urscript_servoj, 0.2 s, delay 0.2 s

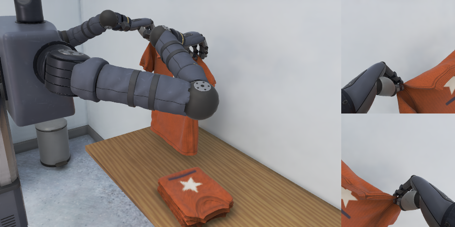R joints 80 49 -67 127 25 -74 68, 585 -134 488, 61 9 -79, 78 12 62, 0, tips 14 40 125, 22 52 126, 4 51 126, -13 47 121, -28 49 109. L joints 69 46 -53 127 23 -78 59, 588 144 489, 61 -8 -79, -78 10 -62, 0, tips 15 -38 126, 21 -51 126, 4 -47 125, -13 -47 121, -28 -49 109. Torso joints 802. Base. Camera -174 -947 769, 57 70 -43, 79 -60 6
servoj([1.3945, 0.8619, -1.1636, 2.2184, 0.4391, -1.3002, 1.1810]) # right
rq_move(255) # right
set_thumb([0.014, 0.040, 0.125]) # right
set_index([0.022, 0.052, 0.126]) # right
set_middle([0.004, 0.051, 0.126]) # right
set_ring([-0.013, 0.047, 0.121]) # right
set_little([-0.028, 0.049, 0.109]) # right
servoj([1.1992, 0.8055, -0.9308, 2.2114, 0.4059, -1.3574, 1.0346]) # left
rq_move(255) # left
set_thumb([0.015, -0.038, 0.126]) # left
set_index([0.021, -0.051, 0.126]) # left
set_middle([0.004, -0.047, 0.125]) # left
set_ring([-0.013, -0.047, 0.121]) # left
set_little([-0.028, -0.049, 0.109]) # left
set_torso([0.802])
set_base([0.000, 0.000, 0.0000])

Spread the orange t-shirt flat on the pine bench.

servoj([1.3808, 0.8789, -1.1673, 2.2607, 0.4189, -1.3150, 1.2024]) # right
rq_move(254) # right
set_thumb([0.020, 0.074, 0.107]) # right
set_index([0.019, 0.030, 0.116]) # right
set_middle([0.005, 0.042, 0.121]) # right
set_ring([-0.013, 0.048, 0.121]) # right
servoj([1.1707, 0.8131, -0.9201, 2.2546, 0.3839, -1.3776, 1.0471]) # left
set_thumb([0.019, -0.076, 0.107]) # left
set_index([0.019, -0.030, 0.116]) # left
set_middle([0.005, -0.039, 0.120]) # left
set_little([-0.028, -0.050, 0.109]) # left
set_torso([0.801])
set_base([0.000, 0.000, -0.0001])
